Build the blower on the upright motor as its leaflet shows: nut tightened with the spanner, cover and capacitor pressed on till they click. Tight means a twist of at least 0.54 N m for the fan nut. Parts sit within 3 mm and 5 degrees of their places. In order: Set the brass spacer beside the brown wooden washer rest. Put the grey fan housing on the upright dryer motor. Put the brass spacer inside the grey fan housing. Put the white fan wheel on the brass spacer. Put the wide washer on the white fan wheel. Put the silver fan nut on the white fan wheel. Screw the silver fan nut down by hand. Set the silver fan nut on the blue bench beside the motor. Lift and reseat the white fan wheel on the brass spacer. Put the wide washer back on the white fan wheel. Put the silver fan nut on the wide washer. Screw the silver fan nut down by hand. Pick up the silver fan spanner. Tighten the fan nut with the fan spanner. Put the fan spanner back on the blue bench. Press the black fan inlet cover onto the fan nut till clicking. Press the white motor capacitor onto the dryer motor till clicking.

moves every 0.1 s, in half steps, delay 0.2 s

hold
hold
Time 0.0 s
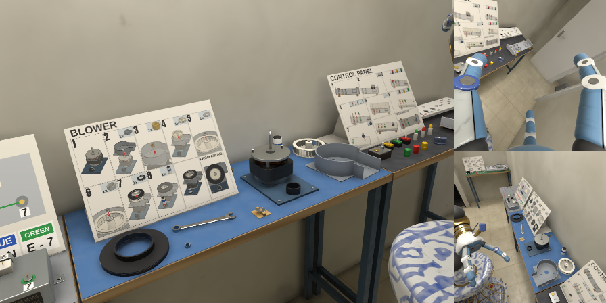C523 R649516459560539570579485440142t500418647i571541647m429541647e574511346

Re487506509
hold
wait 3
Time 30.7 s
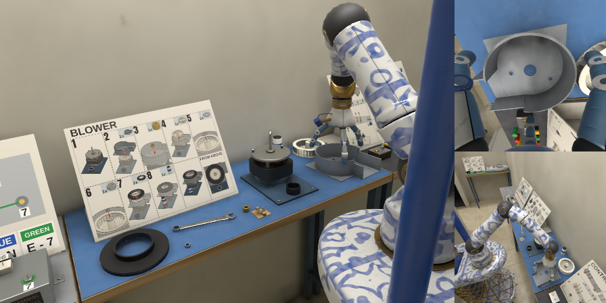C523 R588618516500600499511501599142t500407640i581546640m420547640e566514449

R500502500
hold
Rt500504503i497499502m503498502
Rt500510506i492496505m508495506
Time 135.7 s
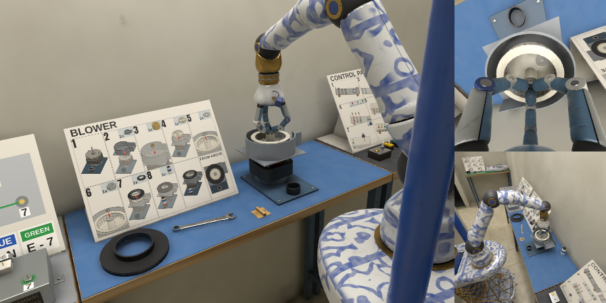C523 R529589500500600500401500513008t500488632i511507632m491507632e563501430

R503502499500388500500e510500506
R503502499497388501500
R503502499497388501500
R503502499500390500500
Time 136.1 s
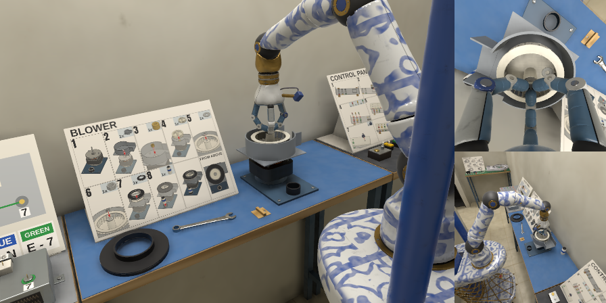C523 R529588500501600499432500426008t500488632i510507632m491507632e566501432

R503502499500426500500
R503502499500470500500
hold
Rt500505497i492493493m507494494
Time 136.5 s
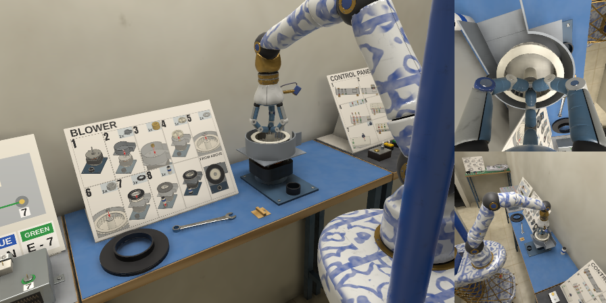C523 R529588499501600500480500402008t500488632i510507632m490507632e569501433

Rt500504497i493494494m506495495
Rt500502499i497498498m503498498
Rt500499500i500501500m500501500
Ri501501500m499501500
Rt500498500i502501500m498501500
Rt500497500i503501500m498501500
Rt500496500i503502500m497502500
Ri502501500
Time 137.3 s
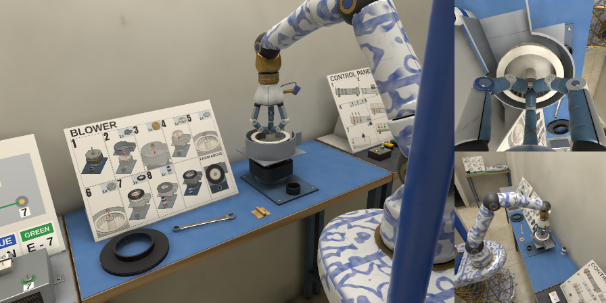C523 R529589499501600500481500402011t500487632i511507632m489507632e569500433

R500500500500504500500t500499500
R500500500500538500500
R500500500500580500500m499500500
R500500500500602500500t500499501i501500501
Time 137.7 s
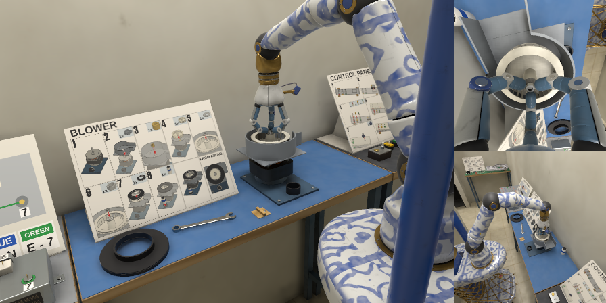C523 R529589499501600500476500403016t500484632i514508632m486509632e568501433

R500500500500610500500
R500500500501612498500e479500489
R500500500501610498500
R500498500500610500500
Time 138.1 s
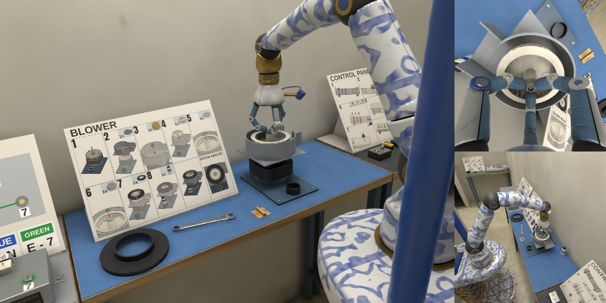C523 R529589500500600500415500447018t500483633i514508632m486509632e565501431

R502498501500610500500
R502500501501610498500
R500500500501610498500
R500500500500612500500e479504489
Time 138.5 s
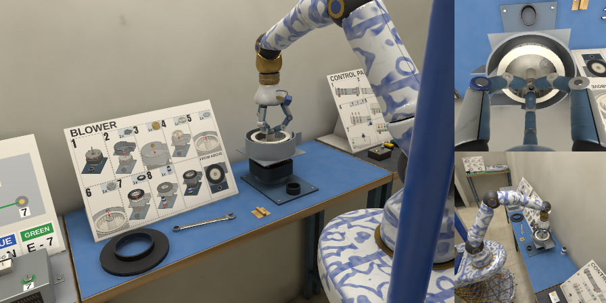C523 R530589500501600500407501537018t500483633i514508633m485509632e562501429

R500500500500612500500
R500500500501610498500
R500498500501610498500
R501498498502610501500
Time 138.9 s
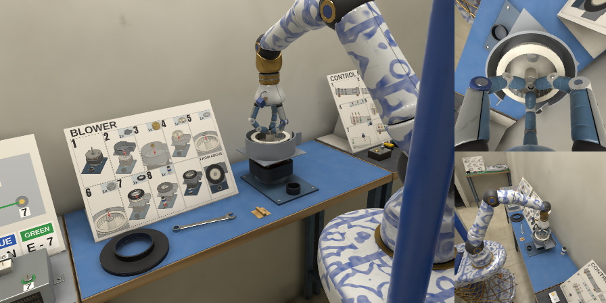C523 R530589500501600500465501594018t500483633i514508633m485509632e557502427

R500500500502610501500
R500500500500610500500e474510488
R500500500501612498500
R498500499501610498500
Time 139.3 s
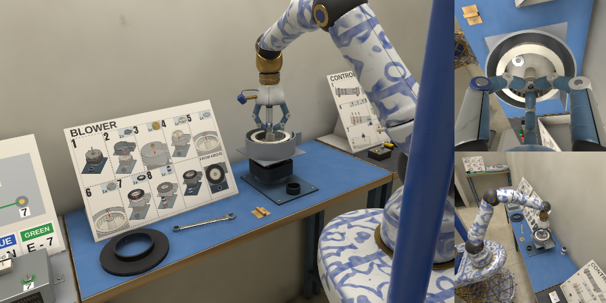C523 R530589500500600500537500593018t500483633i514508633m485509632e553503425

R500500500500606500500t500502500i499499500m501499501
R500500500502574501500t500506500i496498500m504497501
Rm504497500
Rt500505500i496498500m505497500
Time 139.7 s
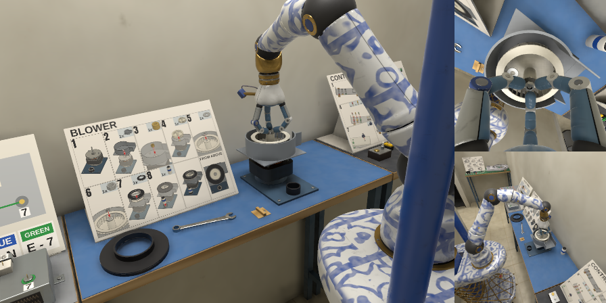C523 R530589500500600500594500535015t500485633i513508633m486508633e548505423

R502500501500500500500t500499499m505497499
Rt500502498i498499498m502499498
R502500501t500505497i495497496m505497496
Rt500507496i494496495m506497495
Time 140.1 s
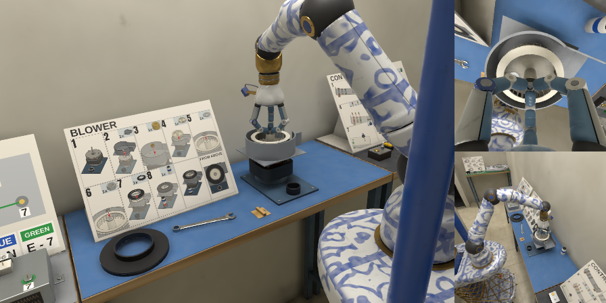C523 R529589499500600500594500533010t500486633i511506633m489506634e548505423

R502498501500496500500
R502500501498462499500i494496496m507496495
R502500501498418499500t500506496i493496496m507496495
R502500501500394500500t500507495i493496495m508495494
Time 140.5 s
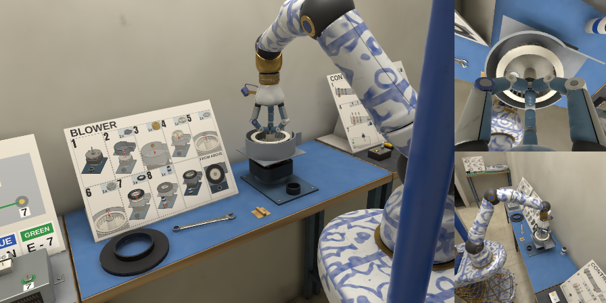C523 R529589499501600500590500544008t500488633i510506632m490506632e549505424

R502500501500386500500
R503502499500386500500e518494509
R503502499497388501500
R503500499497388501500
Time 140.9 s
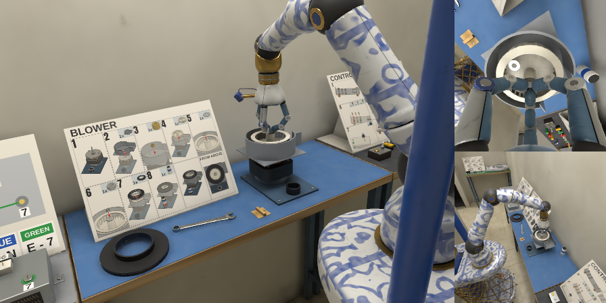C523 R529589500501600501519499598008t500488632i511506632m490506632e554503425

R502502501499386502500
R503502499499386502500
R503502499498388499500
R503502499498388499500
